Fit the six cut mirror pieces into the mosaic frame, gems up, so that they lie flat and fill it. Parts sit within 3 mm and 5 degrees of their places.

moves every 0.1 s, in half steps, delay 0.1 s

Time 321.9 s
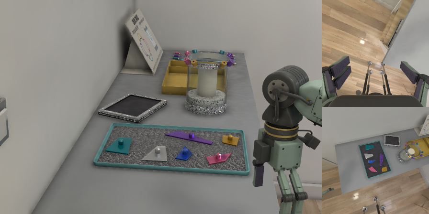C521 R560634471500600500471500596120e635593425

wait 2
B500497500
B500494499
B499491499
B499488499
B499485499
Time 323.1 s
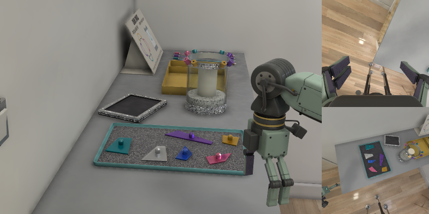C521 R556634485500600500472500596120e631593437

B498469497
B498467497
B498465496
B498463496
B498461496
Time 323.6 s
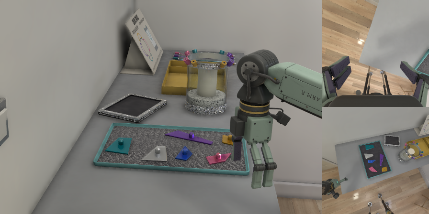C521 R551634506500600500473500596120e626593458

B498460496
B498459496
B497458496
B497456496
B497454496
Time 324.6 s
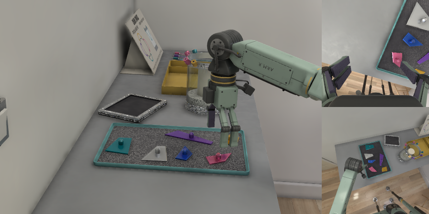C521 R541633554500600500476500597120e614593502

B498454495
B497453495
B497454495
B497454496
B497456496
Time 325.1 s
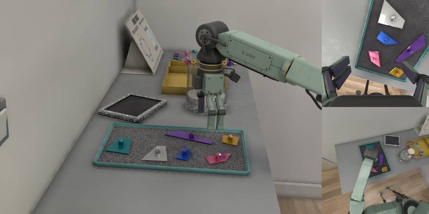C521 R536633581500600500478500598120e609593527

B497457496
B498458495
B498458495
B498461496
B498463497
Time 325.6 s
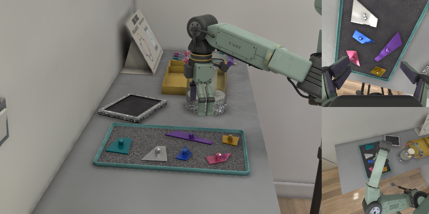C521 R532634606500600500479500598120e603593551

B498465497
B498467497
B498469497
B498471497
B498473497
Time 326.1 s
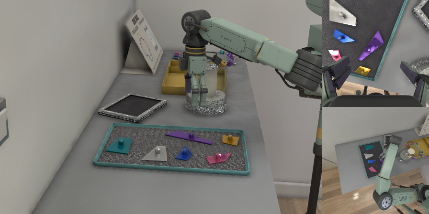C521 R529634625500600500480500598120e600593570

B499477497
B499479498
B499482498
B499485499
B499488499
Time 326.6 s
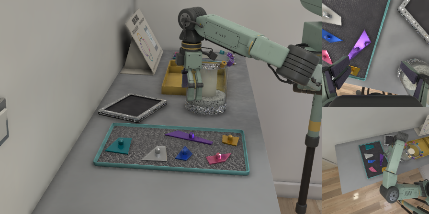C521 R527634638500600500481500598120e597593583

B500491499
B500493499
B500496500
hold
hold
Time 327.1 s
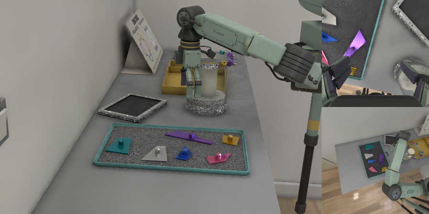C521 R527634642500600500482500598120e596593588

hold
hold
R498502485500500500460
R498504464500496500460
R496508436500480500460
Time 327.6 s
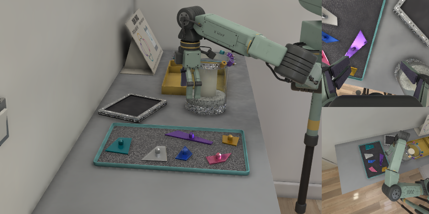C521 R526634640500600500481500598120e597594588

R493512412500458500500
R491514404500434500500
R491512404500414500500
R491512404498404501460
R493512403498402501460
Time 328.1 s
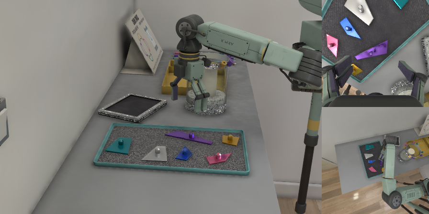C521 R524637616500600501432500574109e606595584

R494512404498404501460e525484500
R494516404500406500460e519486501
R491530408500426500460
R492542417498450501460
R495548443498474501462
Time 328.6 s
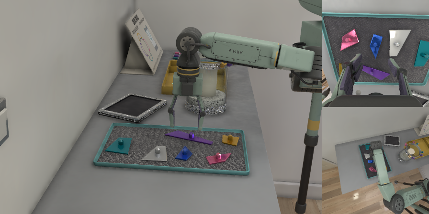C521 R523643592500600501400500504064e612593583

R499544470
R500532491
R499520498
R501510502
hold
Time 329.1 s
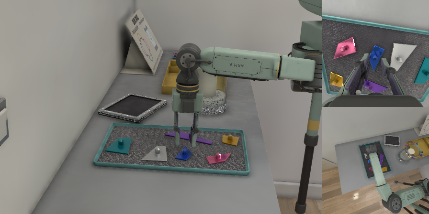C521 R522651586500600500400500497031e612597581

hold
hold
R498510501
R499520503
R499528503
R501530502500500500492
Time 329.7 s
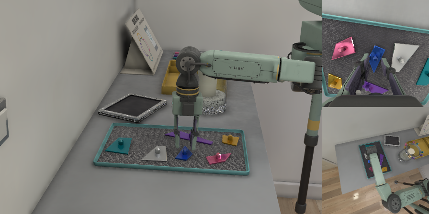C521 R522654586500600500400500497031e612598581

R500524500
R500516500
hold
hold
R500500500
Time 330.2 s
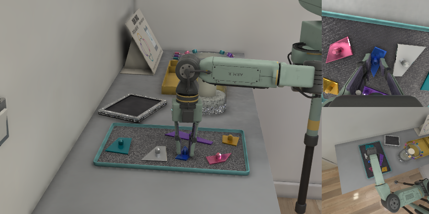C521 R522659586500600500400500497023e612601580

R500500500500500500477
hold
hold
hold
hold
hold
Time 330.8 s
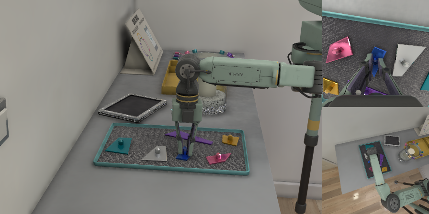C521 R522659586500600500400500497014e612601580

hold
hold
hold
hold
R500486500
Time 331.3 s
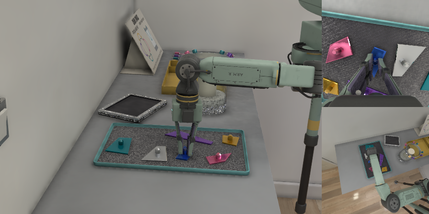C521 R522659586500600500400500497013e612601580

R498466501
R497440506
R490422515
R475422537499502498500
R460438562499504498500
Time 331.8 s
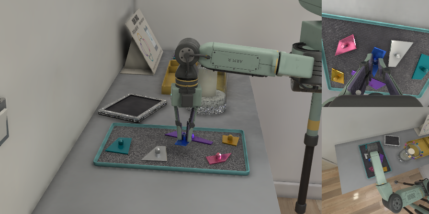C521 R521645588500600500400500497014e611596582

R444464587500506500500
R431480604500506500500
R424490613500506500500
R425494614500506500500
R425496614499506503500
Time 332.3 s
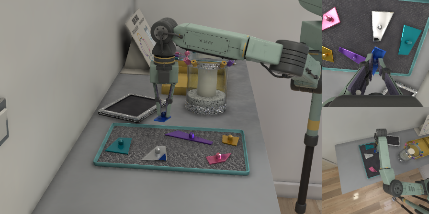C521 R504638613501600500400501502013e593591591

R426498612499506503500
R425500614501506502500
R426504612501506502500
R426506609499506503500
R425508614499506503500
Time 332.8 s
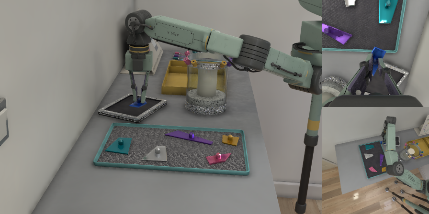C521 R484638643501600500400501508013e569592609

R425512614501506502500
R426518609501506502500
R434528598
R445538582
R465542548
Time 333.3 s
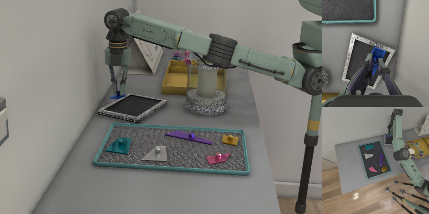C521 R466642671501600500401501512013e550597638

R482540522
R493530504
R498520501
R499510498
hold
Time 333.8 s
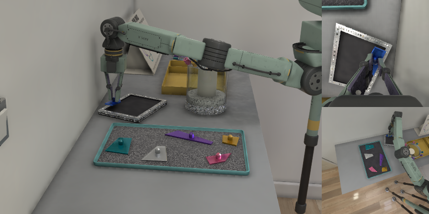C521 R463650676500600500401500512013e547602645

hold
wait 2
R500502500
R499504498500498500500
R499508498500496500500
R499510498
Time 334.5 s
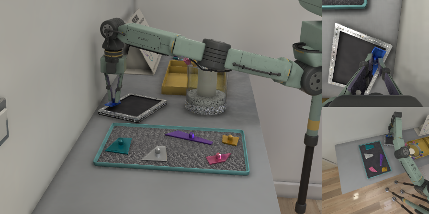C521 R462651676500600500401500511013e547603645

R500514500500498500500
R499516498500498500500
R499516498
R500514500
R500510500
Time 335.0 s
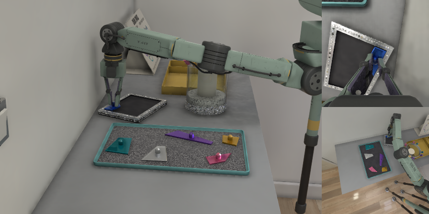C521 R462655676500600500400500510013e546604644

R500508500
R497506499
R495506499
R496506500
R496508500
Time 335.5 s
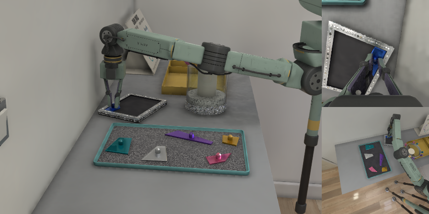C521 R462656676500600501400500510013e546605644

hold
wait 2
R497498499
R498492501
R501490502498498501500
R503492501
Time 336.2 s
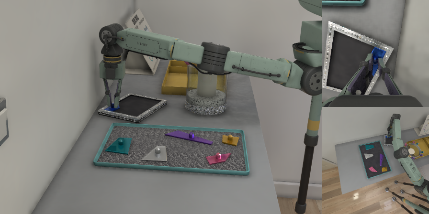C521 R462656675500600500400500509013e546605645

R502500499
R502506499
R501508502
R500508500
R497506499
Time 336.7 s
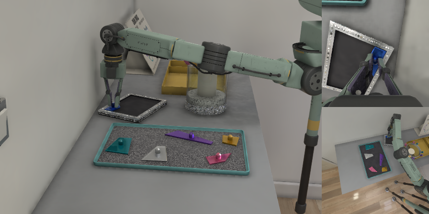C521 R462655676500600500400500509013e546605644

R495504499
R495506499
hold
R497508499
hold
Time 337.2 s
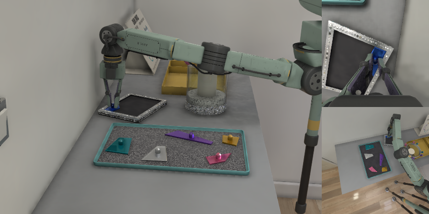C521 R462656676500600500400500509013e546605645

hold
R497498499
R497492499
R500490500
R504492502
R505498501500500500500
R502506499
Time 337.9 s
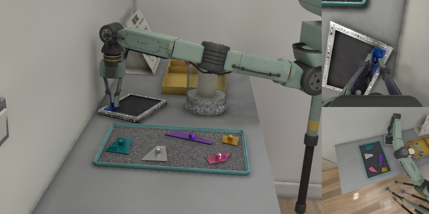C521 R462655676500600500400500509013e546604645

R499508498
R500508500
R498506501
R496504500
R496506500
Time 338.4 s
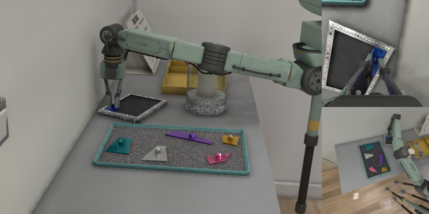C521 R462656676500600500400500509013e546605644

hold
R497508499
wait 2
R497498499
R497492499
R503490501
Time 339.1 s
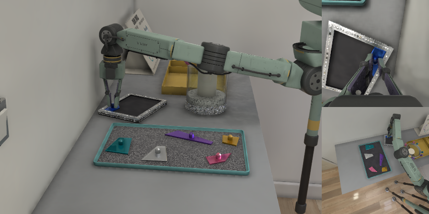C521 R461656675500600500400500509013e546605645

hold
R503498501
R502506499
R500510500
R500508500
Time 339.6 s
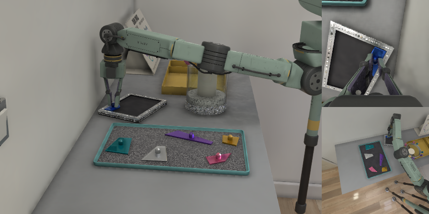C521 R462655676500600500400500509013e546605644

R497506499
R496504500
R496506500
hold
R497508499
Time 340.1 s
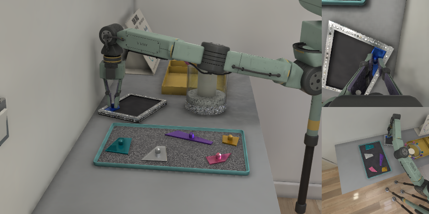C521 R462656676500600500400500509013e546605645

hold
hold
R497508499500500500513
hold
hold
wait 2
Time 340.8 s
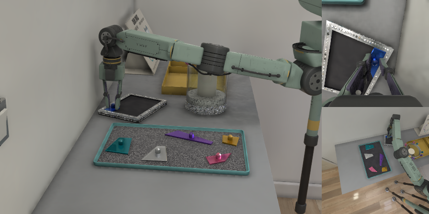C521 R461657675500600500400500509026e546606645

hold
hold
hold
R500484500500500500505
R502466499
R501444495500498500500
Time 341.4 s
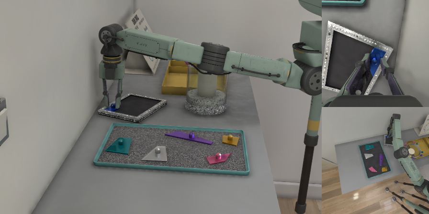C521 R461655675500600500400500509029e546605645

R502430483500496500500
R506430455500492500500
R514442423500486500500
R518464395500480500500
R520480378500478500500
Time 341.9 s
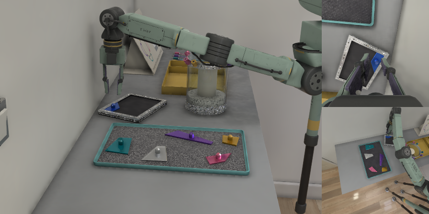C521 R463639664500600500400500501031e548598644

R521492371500476500500
R522496370499476498500
R521502368499476498500
R521506368500476500500
R522514370500478500500
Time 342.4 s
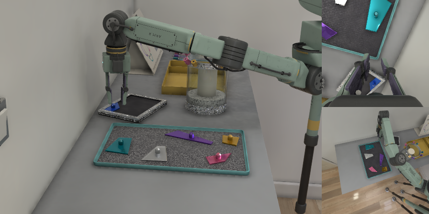C521 R469637630500600500402500480031e556596625

R523522374500480500500
R518534395499486498500
R514546416
R506548450500498500500e510516478
R503540477
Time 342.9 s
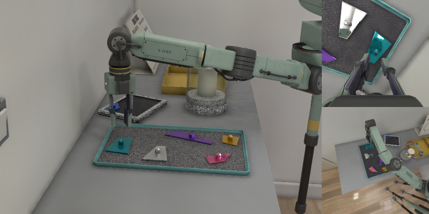C521 R474646602500600500406501467031e561600614

R501528495
R499520498
hold
hold
hold
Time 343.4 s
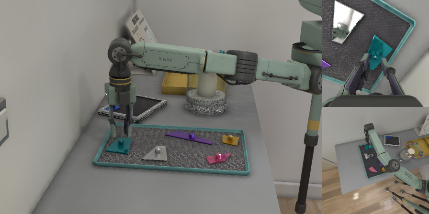C521 R474651601500600500406500467031e563603611

hold
hold
R500510500
R500520500
R500528500
R500528500500500500492
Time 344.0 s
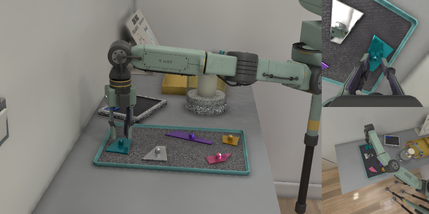C521 R474654601500600500406500467031e563603610

R502522499
R502516499
hold
hold
hold
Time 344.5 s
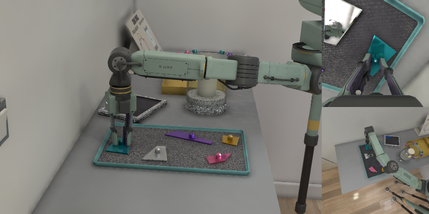C521 R474658601500600500406500467023e564605609

R500500500500500500477
hold
hold
hold
hold
hold
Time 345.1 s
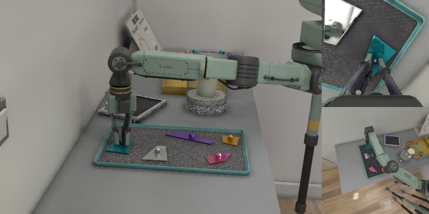C521 R474658601500600500406500467014e564605609

hold
hold
hold
hold
R500484500
R499464503
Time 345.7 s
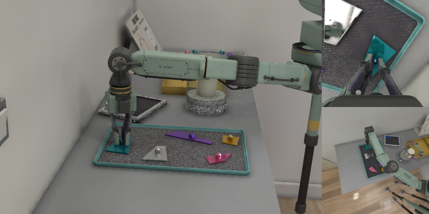C521 R474658601500600500406500467013e564605609

R500436509500498500500
R503420521500492500500
R505420550498482501500
R508440583499472498500
R512464613499460498500
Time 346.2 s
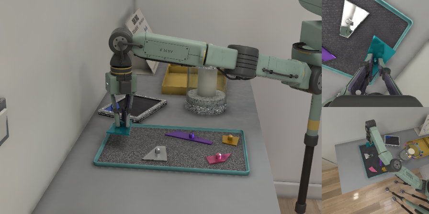C521 R474643606499600500408499461013e563598612

R513482628500450500500
R517492638502446499500
R517494638502446499500
R515496643503444501500
R515500643503444501500
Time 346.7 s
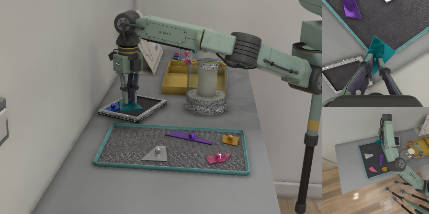C521 R478637639500600499433499426013e564590616

R516504641502444499500e475498542
R515508639500446500500e470502549
R514512637500450500500e470508552
R515514639500454500500e465516559
R514524621500468500500e468520553
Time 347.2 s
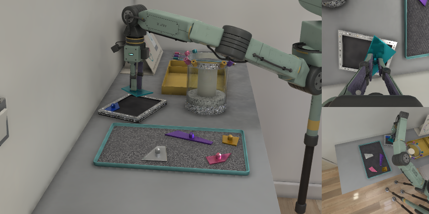C521 R482639676500600499476499403013e557589628

R512536601503484501500
R507542565503494501500
R504542535
R500532509
R501518502500500500500
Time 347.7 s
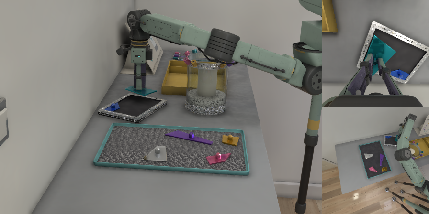C521 R484648698500600500491500400013e551594638

R500508500
hold
hold
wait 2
R500506500
R500514500
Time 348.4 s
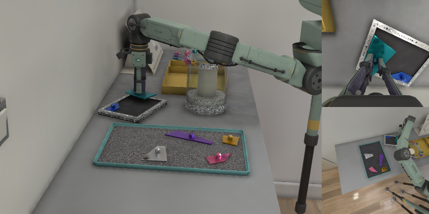C521 R484650699500600500491500400013e551595638

R500520500
R500518500
R502514499
R500512500
R499510498
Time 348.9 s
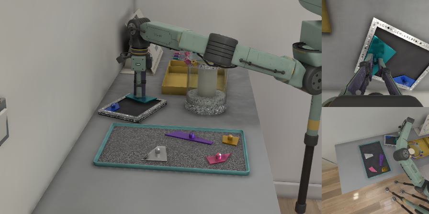C521 R485655699500600500491500400013e550597637

R500508500
R501504502
R500502504
R500502504
R501504502
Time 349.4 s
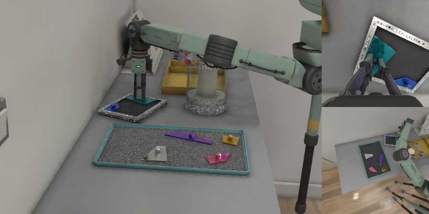C521 R484656699500600500491500400013e550598637

hold
hold
hold
R500502500500500500513
hold
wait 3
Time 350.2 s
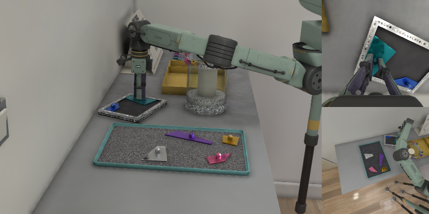C521 R484657699500600500491500400015e550598637

hold
hold
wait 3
R500486500500500500505
R502468499
R503442494
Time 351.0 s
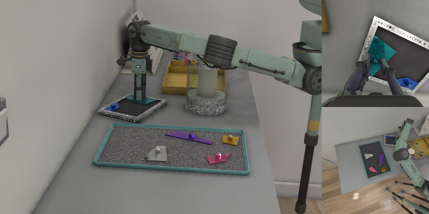C521 R484655699500600500491500400028e550597637

R508426482
R517432453
R528452424500498500500
R537476396e546492411
R546492384e552514397
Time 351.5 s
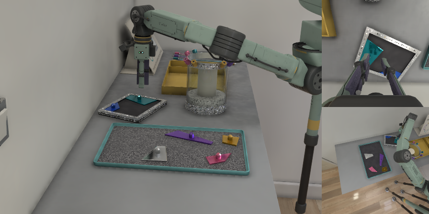C521 R488641690499600500492500400031e556590631

R554500377e562516395
R559502377499498498500
R562502379
R567504379
R567504383501498497500
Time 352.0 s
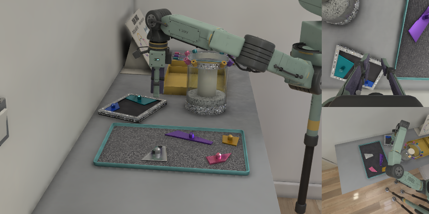C521 R503640658499600500493500400031e574591604

R572504380
R573504382
R571508390
R564522402
R551536420
